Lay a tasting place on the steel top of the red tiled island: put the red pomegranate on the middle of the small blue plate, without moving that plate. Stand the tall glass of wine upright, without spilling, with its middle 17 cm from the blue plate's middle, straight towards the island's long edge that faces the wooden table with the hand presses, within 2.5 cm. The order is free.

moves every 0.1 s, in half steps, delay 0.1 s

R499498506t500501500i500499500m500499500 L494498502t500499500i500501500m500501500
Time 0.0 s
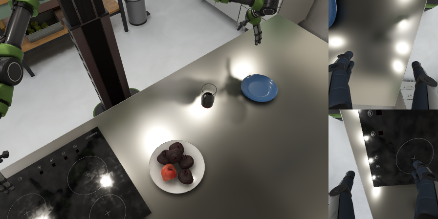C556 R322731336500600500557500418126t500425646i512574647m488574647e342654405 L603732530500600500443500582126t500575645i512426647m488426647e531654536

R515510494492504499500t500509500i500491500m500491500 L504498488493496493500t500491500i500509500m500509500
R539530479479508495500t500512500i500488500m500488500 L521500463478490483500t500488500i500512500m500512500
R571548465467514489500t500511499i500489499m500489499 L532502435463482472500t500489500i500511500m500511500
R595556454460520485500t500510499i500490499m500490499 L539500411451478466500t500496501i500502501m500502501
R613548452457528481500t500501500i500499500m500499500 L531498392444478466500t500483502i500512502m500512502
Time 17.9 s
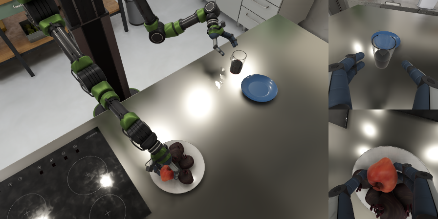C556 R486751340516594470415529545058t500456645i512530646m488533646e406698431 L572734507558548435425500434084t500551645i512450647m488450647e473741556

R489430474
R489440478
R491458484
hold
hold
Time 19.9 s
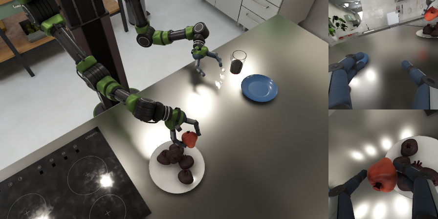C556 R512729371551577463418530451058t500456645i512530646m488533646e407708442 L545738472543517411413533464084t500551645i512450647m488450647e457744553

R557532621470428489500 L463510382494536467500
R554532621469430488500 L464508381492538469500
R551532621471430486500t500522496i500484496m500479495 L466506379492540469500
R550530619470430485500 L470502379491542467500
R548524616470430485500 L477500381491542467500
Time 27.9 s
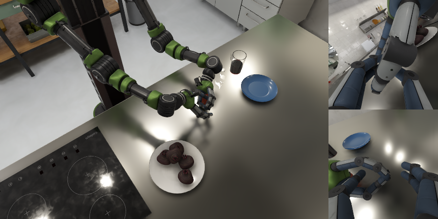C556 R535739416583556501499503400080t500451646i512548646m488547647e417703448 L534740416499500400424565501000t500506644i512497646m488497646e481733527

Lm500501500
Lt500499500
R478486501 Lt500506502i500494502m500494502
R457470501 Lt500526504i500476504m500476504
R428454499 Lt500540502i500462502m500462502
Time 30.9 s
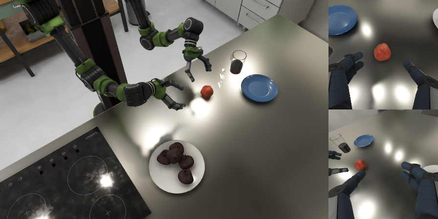C556 R503718416583555501499503400080t500451646i512548646m488547647e399722451 L531737465539577449421500439090t500554645i512447647m488448647e463743544

R498498501
hold
hold
L503524490t500495500i500505500m500505500
L512552482
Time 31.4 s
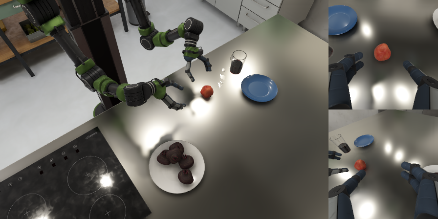C556 R504718416583555501499503400080t500451646i512548646m488547647e399722451 L531737465539577449421500439090t500554645i512447647m488448647e463743544

L519574472t500495500i500505500
L523580467t500494500i500504500m500504500
L524572465t500499500i500501500m500501500
L523562467
L519546472t500501500
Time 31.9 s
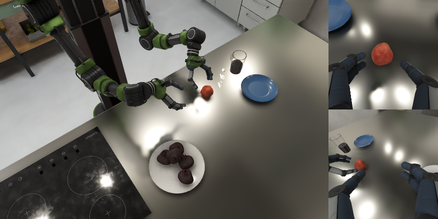C556 R504718416583556501499503400080t500451646i512548646m488547647e399722451 L535749460539577449421500439077t500547645i512453647m488453647e462743544

L515536477
L515530480
L512528482
L508520487
hold
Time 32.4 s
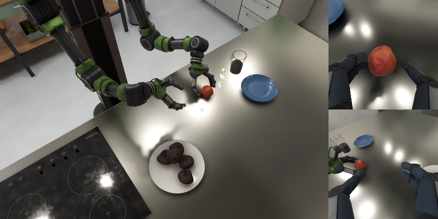C556 R504718416583555501499503400080t500451646i512548646m488547647e399722451 L539758455539577449421500439078t500548645i512453647m488453647e464742542

hold
hold
hold
Lt500495500i500505500m500505500
hold
Lt500495500i500505500m500505500
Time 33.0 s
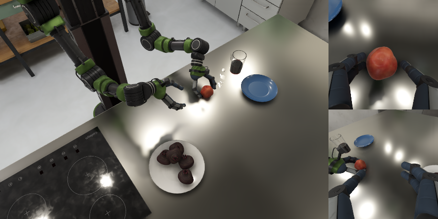C556 R504718416583555501499503400080t500451646i512548646m488547647e399722451 L539759454539577449421500439074t500546645i512455647m488455647e464742542

Lt500495500i500505500m500499500
Lt500495500i500505500
Lt500495500i500505500
Lt500495500i500501500m500499500
Li500503500m500504500
Lt500488498i500510499m500511500
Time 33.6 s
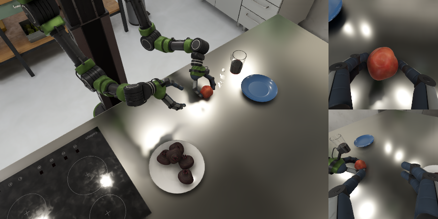C556 R504718416583555501499503400080t500451646i512548646m488547647e399722451 L539759454539577449421500439064t500539646i512460647m488455647e464742542

Lt500480495i500518497m500517498
L498492501t500478495i500519497m500517498
L498480501t500477494i500520496m500518497
L497468500t500478495
L497458500i500520496m500519497
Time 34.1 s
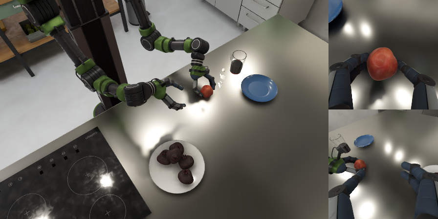C556 R504718415583555501499503400080t500451646i512548646m488547647e399722451 L539758454539577449421500439059t500536645i512462647m488458647e464742542

R497498502 L496452498t500479495
L496444498
L496448498
L497464500
hold
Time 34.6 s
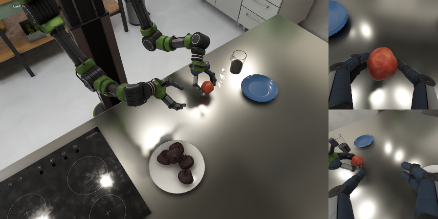C556 R504718416583555501499503400080t500451646i512548646m488547647e399722452 L539749454539577449421500439059t500536645i512462646m488458647e467741540

hold
hold
hold
L532494500500482500500
L568492499503464500500
L605488499504448499500
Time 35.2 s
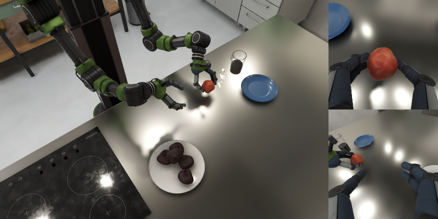C556 R504718416583555501499503400080t500451646i512548646m488547647e399722452 L541747453541577451423500436059t500536645i512462646m488458647e468741539

L625486500504438499500
L634484503503436498500
L640484504502434496500
L641484508502436496500
L642486510502438496500
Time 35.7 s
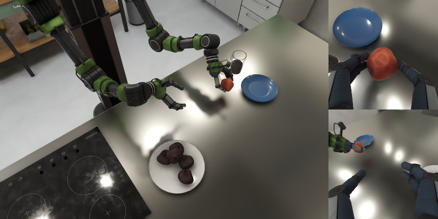C556 R504718416583556501499503400080t500451646i512548646m488547647e399722452 L567746454557578473455503411059t500536645i512462646m488458647e477736532

L641488512500442497500
L641492515499444496500
L639498519498446497500
L632504519497450495500
L608520517495454496500
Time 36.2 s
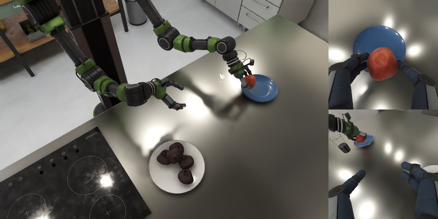C556 R504718416583556501499503400080t500451646i512548646m488547647e399722452 L595745457563577497492503400059t500536645i512462646m488458647e491726524

L578536513493462497500
L545546508494474499500
L521546505
L504540502499494498500
L498532501
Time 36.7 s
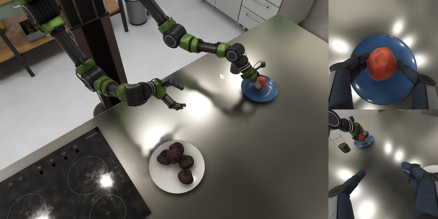C556 R504718416583556501499503400080t500451646i512548646m488547647e399722452 L609753459563577508513500401059t500536645i512462646m488458647e499718520

L496520501
hold
hold
hold
L497500502t500484497i500515498m500514499
Lt500495500i500505500m500505500
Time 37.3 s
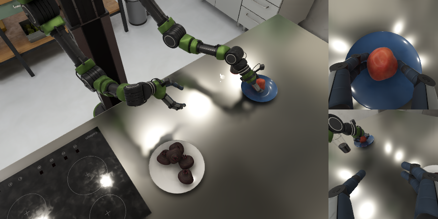C556 R504718416583555501499503400080t500451646i512548646m488547647e399722452 L609756459564576509513500401059t500536645i512462646m488458647e499719520

Lt500501500i500499500m500499500
Lt500502500i500498500m500498500
Lt500502500i500497500m500497500
Lt500503500i500496500m500496500
Lt500513500i500490500m500490500
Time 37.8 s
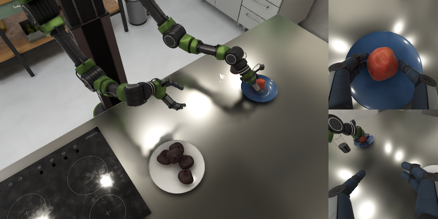C556 R504718416583556501499503400080t500451646i512548646m488547647e399722452 L609757459564577509513500401065t500539645i512459647m488456647e499719520

Lt500512500m500493500
Lt500508500i500494500m500498500
hold
L496494501
L490482500
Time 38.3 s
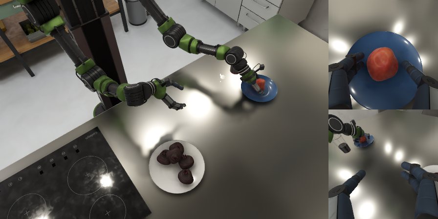C556 R504718416583555501499503400080t500451646i512548646m488547647e399722452 L609757459564577508513500401084t500551645i512450647m488449647e499719520

L482466498
L473450497
L469440498
L463426497
L459416495
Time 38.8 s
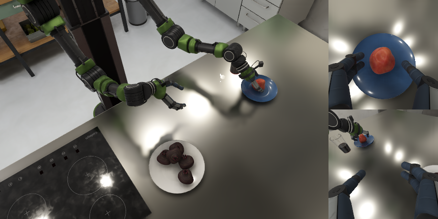C556 R504718416583555501499503400080t500451646i512548646m488547647e399722452 L605748459564576508513500401084t500551645i512450647m488450647e496721520

L458412496
L460418496
L469440498
hold
hold
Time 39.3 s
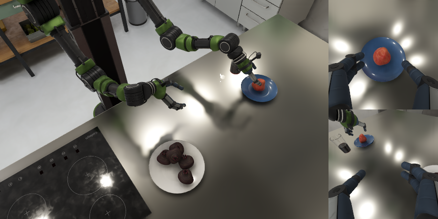C556 R504718416583555501499503400080t500451646i512548646m488547647e399722452 L598734458564576508513500401084t500551645i512450647m488450647e495721519

hold
hold
hold
hold
hold
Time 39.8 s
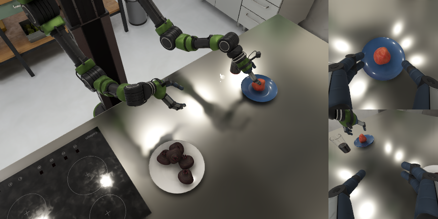C556 R504718416583556501499503400080t500451646i512548646m488547647e399722452 L598734458564577508513500401084t500551645i512450647m488450647e495721519

hold
hold
hold
hold
hold
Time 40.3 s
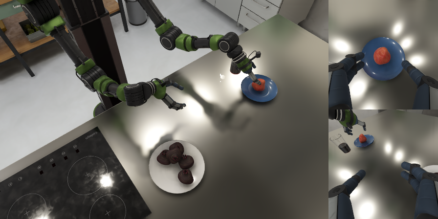C556 R504718416583555501499503400080t500451646i512548646m488547647e399722452 L598734458564577508513500401084t500551645i512450647m488450647e495721519

done
